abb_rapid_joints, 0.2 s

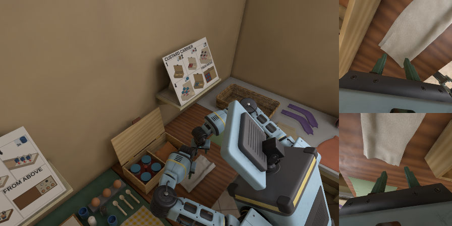R joints 144 16 -117 95 -76 83 132, 515 -111 74, 2 -28 -96, 88 47 -12, 47. L joints 135 29 -104 106 98 -79 10, 485 96 73, 2 -2 -100, -91 -41 -1, 47. Torso joints 336. Base. Camera 82 678 1141, 51 -57 -65, -74 -67 0
T_ROB_R: MoveAbsJ [143.6,15.7,-117.3,94.6,-75.7,83.4,132.3], vmax, fine, tool0;
T_ROB_R: g_MoveTo 47.4;
T_ROB_L: MoveAbsJ [134.9,28.6,-103.6,106.3,98.2,-78.6,9.6], vmax, fine, tool0;
T_ROB_L: g_MoveTo 47.5;
Set_torso [336.0];
Set_base [0.0,0.0,0.0];

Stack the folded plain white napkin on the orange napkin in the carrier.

T_ROB_R: MoveAbsJ [142.7,16.8,-115.1,93.6,-75.5,82.6,122.5], vmax, fine, tool0;
T_ROB_R: g_MoveTo 50.4;
T_ROB_L: MoveAbsJ [136.3,28.0,-103.7,108.0,98.9,-78.5,20.8], vmax, fine, tool0;
T_ROB_L: g_MoveTo 50.5;
Set_torso [335.0];
Set_base [-0.2,-0.1,0.0];
